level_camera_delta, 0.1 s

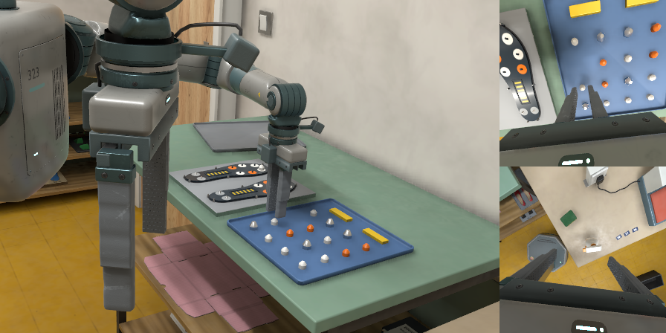R -86 274 470, 0 100 0, -5 0 -100, 128. L 99 551 1185, 0 100 0, 52 0 -85, 27. Base. Camera 595, 2 36 93, 100 -7 0

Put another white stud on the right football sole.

R500500500 L500504500 B500500500
